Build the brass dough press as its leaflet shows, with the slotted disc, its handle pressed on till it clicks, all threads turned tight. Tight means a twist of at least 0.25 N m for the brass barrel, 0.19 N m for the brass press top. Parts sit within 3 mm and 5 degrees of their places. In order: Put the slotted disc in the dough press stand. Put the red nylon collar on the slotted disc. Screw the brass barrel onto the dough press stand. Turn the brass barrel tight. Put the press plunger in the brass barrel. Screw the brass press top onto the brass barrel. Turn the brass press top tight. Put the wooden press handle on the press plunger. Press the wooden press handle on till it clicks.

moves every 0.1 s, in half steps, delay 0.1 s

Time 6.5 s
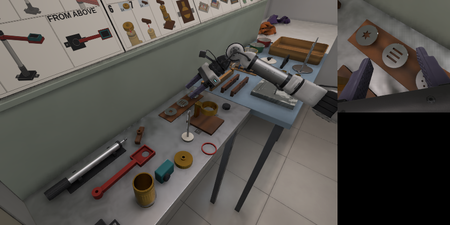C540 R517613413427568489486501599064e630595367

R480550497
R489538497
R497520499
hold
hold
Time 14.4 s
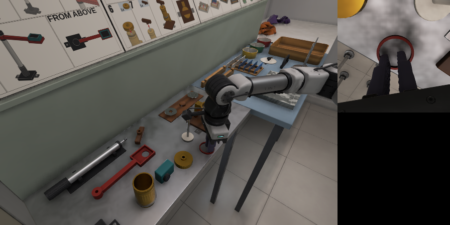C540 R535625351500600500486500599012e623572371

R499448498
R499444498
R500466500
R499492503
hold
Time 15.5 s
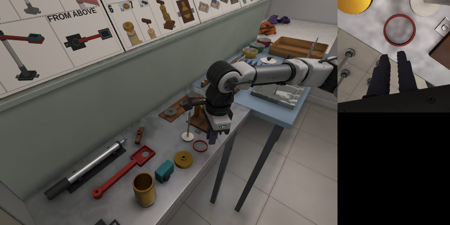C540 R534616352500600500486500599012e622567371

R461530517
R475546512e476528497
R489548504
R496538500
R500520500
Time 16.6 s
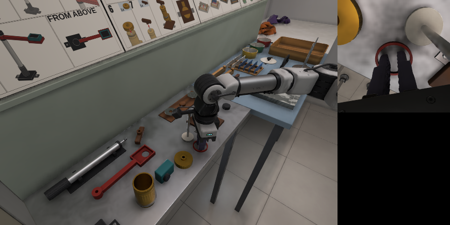C540 R528627354500600500488500599012e617572371

hold
hold
hold
hold
hold
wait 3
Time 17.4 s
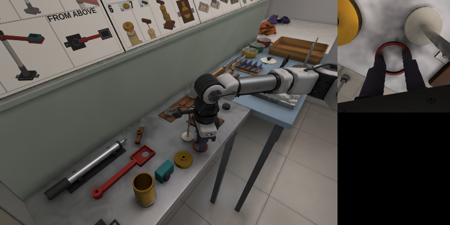C540 R528627354500600500488500599025e617572371

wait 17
R500498500
R500484500
R500466500500502500500
R500444500501510502500
R498428501500520504500
R501416506502528508500
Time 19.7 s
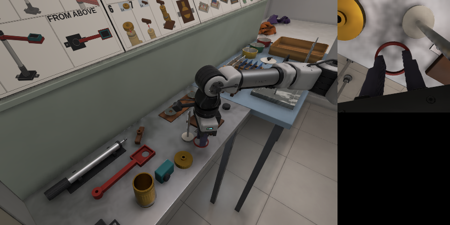C540 R528617354499600500495499600025e617567371

R505414518502534508500
R511422537503538510500
R519438558500540509500
R527462574500540509500e546490500
R530480584502538508500e546504500
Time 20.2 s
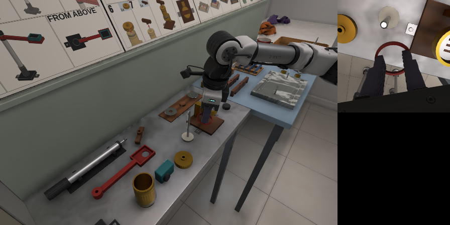C540 R531599365492600504527499596025e624559371

R531490585503536510500
R530496584503536510500
R524510564502532508500
R515520544503524505500
R506518519501512502500
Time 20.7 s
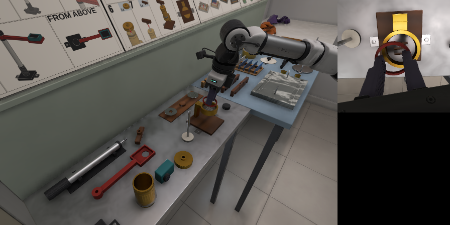C540 R537600383486599509553500585025e634562371

hold
R500500500
hold
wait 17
R501512502
R500522504503500501500
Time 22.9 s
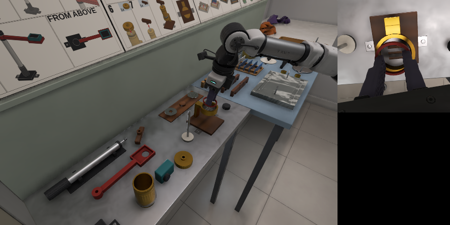C540 R537602384486599509555500584026e634562371

R500524504
R501518502
R502512499499500498500
R503508498496500497500
R502506499493500492500
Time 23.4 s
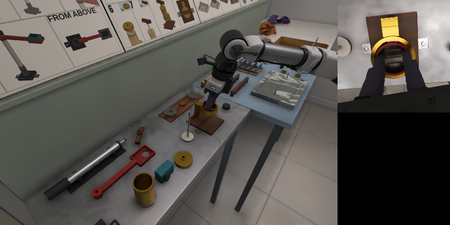C540 R538606384487599509555499584026e634564371

R502508499491500489500
R500510500492500486500
R500512500490500485500
R500510500490500487500
R500508500494500490500
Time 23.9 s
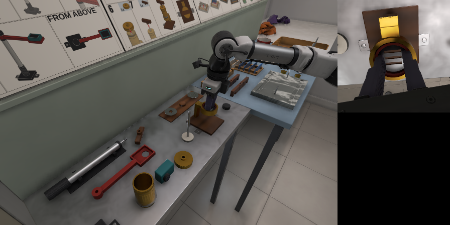C540 R538608384498600501554500584026e628563371

hold
hold
hold
R498500501500500500490
hold
hold
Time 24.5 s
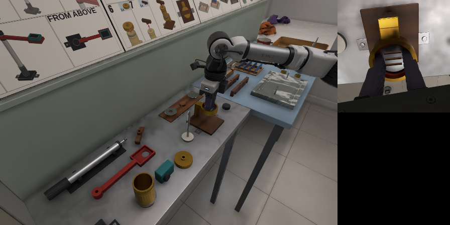C540 R538609384501600500554499584026e626563371

hold
hold
hold
R499500498
R500490500
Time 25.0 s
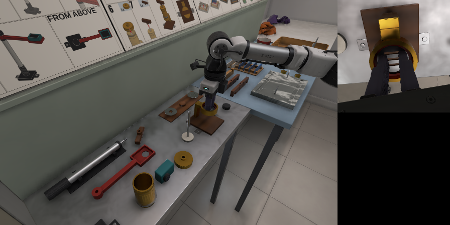C540 R538609384501600501554499584016e626563371

R500476500
R500466500
R499468498e499474498
R500480500e499476498
hold
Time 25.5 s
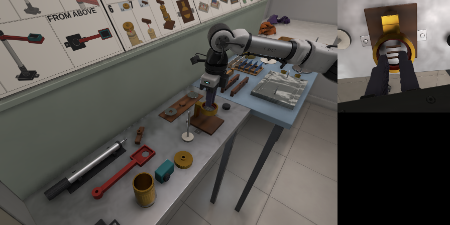C540 R538602384501600501554499584016e626558371

hold
hold
R498474497500492500540e501478497
R492448490500482500540e496448493
R479428470500472500540e483440491
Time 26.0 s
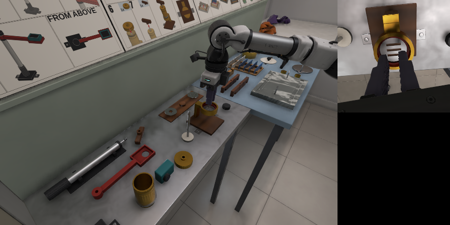C540 R537597383501600500550499587024e626553370

R466432450500466500540e470454491
R450452430500464500532
R440476417500464500500
R435492408499462498500
R433496409500462500500
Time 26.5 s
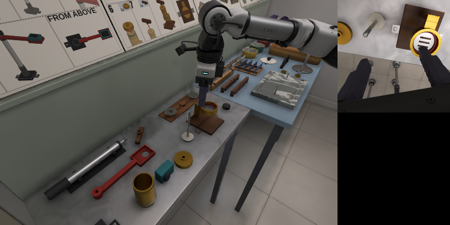C540 R525587366501600501521499598070e614546368

R433498409498462501500
R435498408498462501500
R435498408500462500500
R435498408500462500500
R433498409500462500500
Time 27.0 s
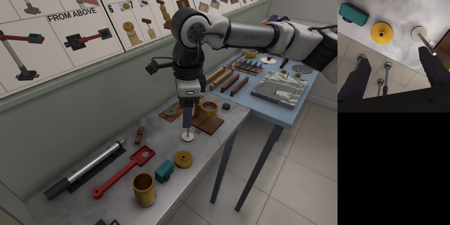C540 R509587343501600501487499599070e595545364

R433498409498462501500
R433498409498462501500
R435500408500464500500
R436506410501464502500
R438518413501462502500
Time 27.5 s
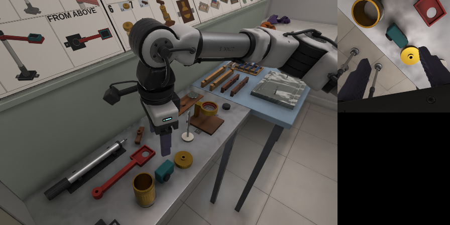C540 R493587319501600500456500590070e575544353

R451540431498464501500
R464560451498468501500
R479564475500476500500
R491552489501482502500
R498530497501490502500
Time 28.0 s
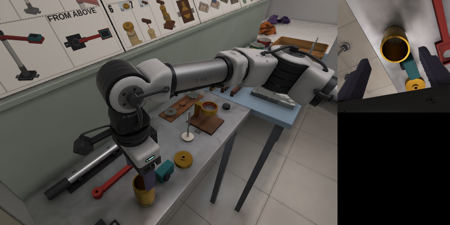C540 R485599308501600500435500576070e565551348

Re499514503
hold
hold
hold
R503522505499500498500
R505544509
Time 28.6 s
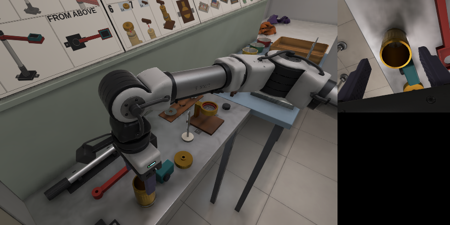C540 R485601308500600500434500575070e565553348

R505562509
R503560505
R502552503
R500538500
R500520500
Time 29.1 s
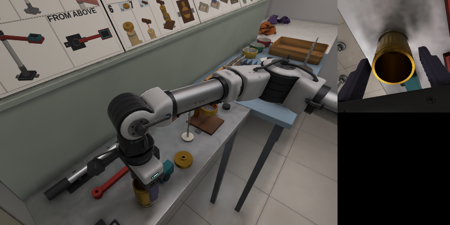C540 R486614309501600500434501575070e567560350

hold
R500500500
hold
hold
R500500500500500500460
R500500500500500500460
R500500500500500500460
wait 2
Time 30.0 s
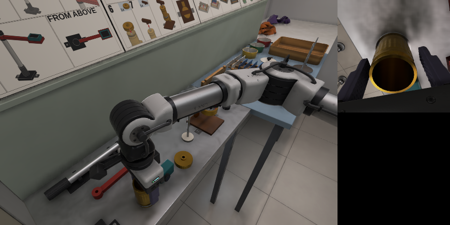C540 R486616309501600500434501575066e567560350

R500500500500500500460
R500500500500500500490
R500500500500500500490
R500500500500500500490
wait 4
R500484500
R500464500500498500500
R501436502500490500500
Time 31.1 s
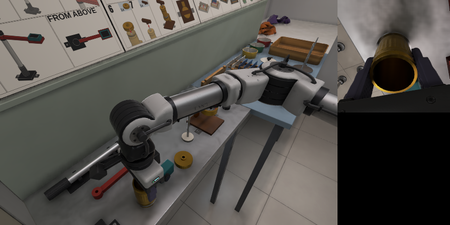C540 R486614309501600500434501575051e567559350

R505416504500480500500
R511398512500470500500
R519392526500464500500
R530396543500462500500e535442513
R541408557500460500500e550442520
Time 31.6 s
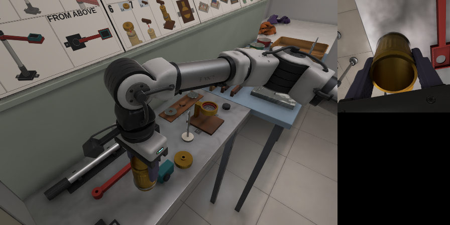C540 R488592313501600500419501558051e570547351

R553426571500460500500e561454528
R562446582500460500500
R565466592500460500500
R567480596502460499500e583480534
R568492597502460499500e585482530
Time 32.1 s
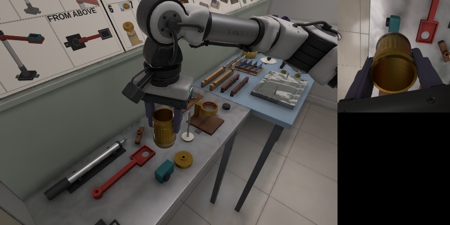C540 R502577333500600499403500526051e588540360

R570496598502460499500e583494530
R570498598499460498500
R569498599499460498500e575500520
R568500597500458500500e576490513
R569498596502458499500e572494510
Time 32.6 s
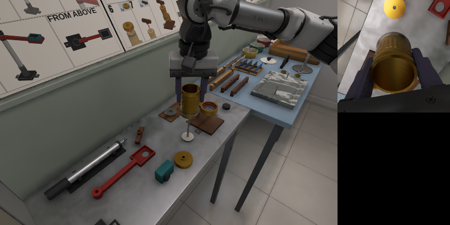C540 R519577358501600499400501491051e609539366

R569500596502460499500e563508511
R567506596500460500500e558514509
R557528583500462500500e555504504
R547548563500466500500e546508504
R528556537502472499500e526518506
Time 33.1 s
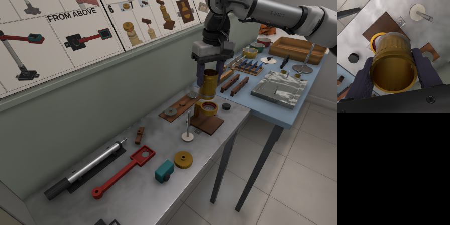C540 R535581381500600499409500458051e623541368

R511552517502480499500e513524507
R502532503500488500500
hold
hold
hold
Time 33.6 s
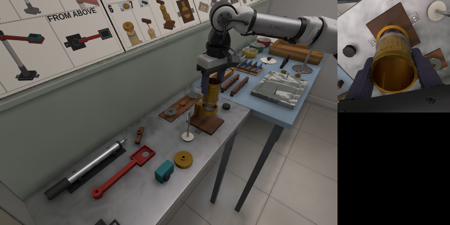C540 R537590384500600499415500447051e625545369

hold
R500512500
R503526501
R503530501
R500520500
R499508498
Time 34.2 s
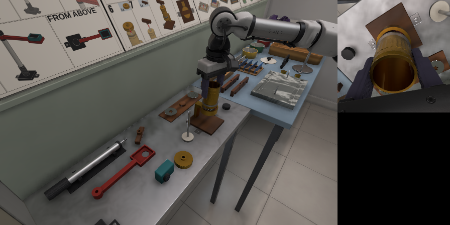C540 R538594384500600499415500447051e626547369

R500502500
R500500500
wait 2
R500500500500544500500
R500500500500588500500
R500500500500610500500
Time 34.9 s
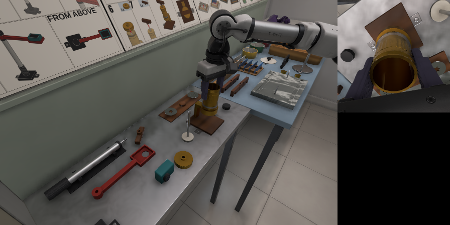C540 R538595384501600499407500464051e626546369

R502500499500612500500
R502500499500612500500
R500500500500612500500
R500500500500612500500
R499500498500612500500
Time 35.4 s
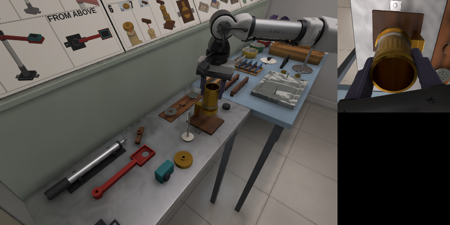C540 R538595384501600499417501556051e627542368

R499500498500614500500
R499500498500614500500
R499500498500612500500
R499500498500612500500
R497500499500612500500e500500500
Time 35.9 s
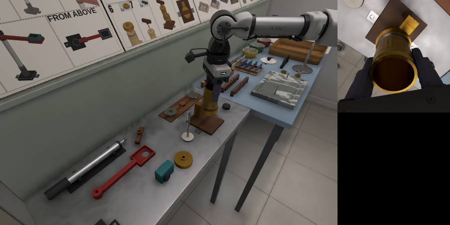C540 R538595384501600499501501600051e627536366

R497500499500612500500
R497500499500612500500e500500500
R497500499500614500500e498504501
R497500499500614500500
R497500499500612500500e498492497
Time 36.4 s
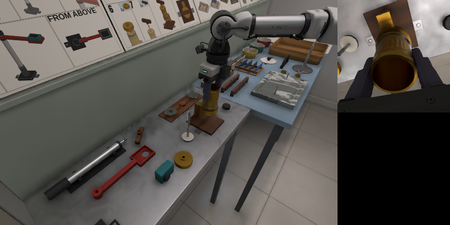C540 R538595384501600499584500554051e627536366

R497500499500612500500e499506503
R498500501500612500500
R498500501500612500500e497496499
R498500501500612500500e497508502
R498500501502614499500e497510504
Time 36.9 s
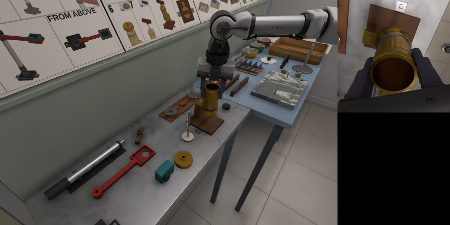C540 R538595384501600499592499461051e626536366

R498500501502614499500
R498500501500612500500
R498500501500604500500
R498500501500568500500
R498500501500530500500
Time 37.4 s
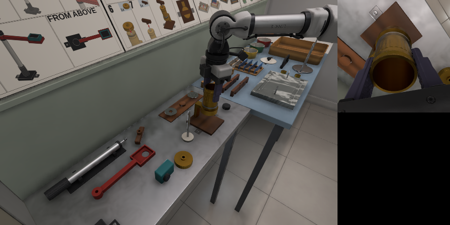C540 R538595384501600499523499403051e626533365

hold
hold
R498502501500498500511
hold
hold
hold
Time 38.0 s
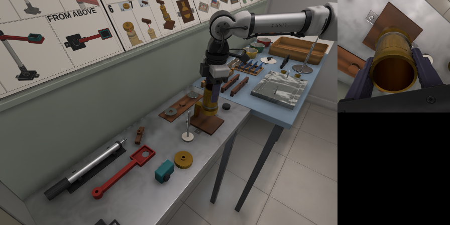C540 R537595384501600499517499401055e626533365

hold
hold
R502498499500492500500
R502500499500454500500
R502500499500412500500
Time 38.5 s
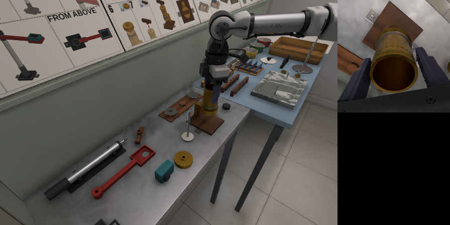C540 R537595384501600499528499404062e626534365

R500500500500388500500
R500500500502384499500
R500500500500382500500
R502500499500382500500
R502500499500382500500
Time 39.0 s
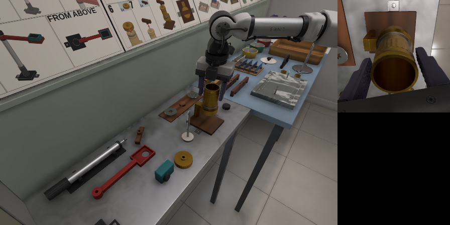C540 R538595384501600499596499472062e626540367

R502502499500382500500
R500502500500382500500
R501500502500382500500e499528507
R501500502500382500500
R500500500500382500500
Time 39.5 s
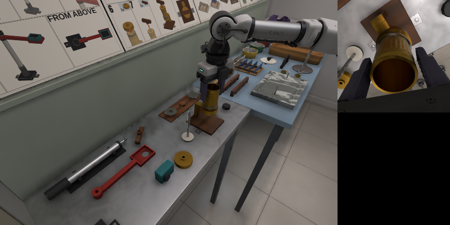C540 R538596384501600499574500568062e626546369

R500500500500382500500
R500500500500382500500
R501500502500382500500
R500500500500382500500
R500500500500382500500
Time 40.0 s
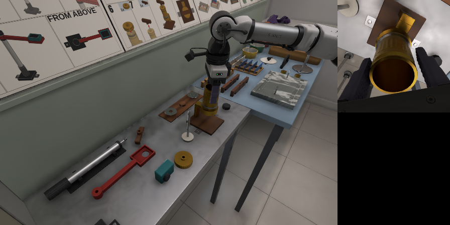C540 R538595384501600499480501598062e626550370

R500500500500384500500
R500502500500384500500
R500500500500382500500
R498500501500382500500e499492498
R498500501500382500500
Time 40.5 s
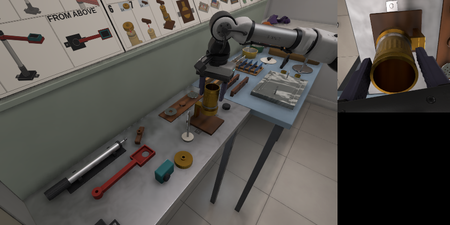C540 R538596384501600499406501534062e626551370

R500500500500382500500
R502500499500382500500
R500500500500382500500
R500500500500382500500
R500500500500382500500
